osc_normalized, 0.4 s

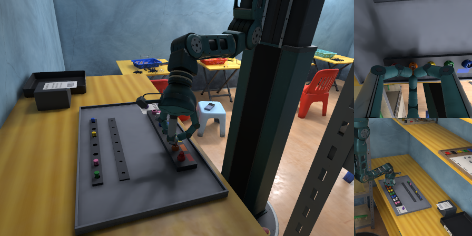R 377 99 52, 0 0 -100, -72 -70 0, 6, tips 0 -11 137, 10 6 137, -10 6 137. Base. Camera 671 536 394, -50 -74 -46, -84 54 5

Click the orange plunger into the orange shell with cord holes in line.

[-0.002, 0.001, -0.045, 0.000, 0.000, 0.000, 0.89, 0.000, 0.000, 0.000, 0.000, 0.000, 0.000, 0.000, 0.000, 0.000, 0.000, 0.000, 0.000]
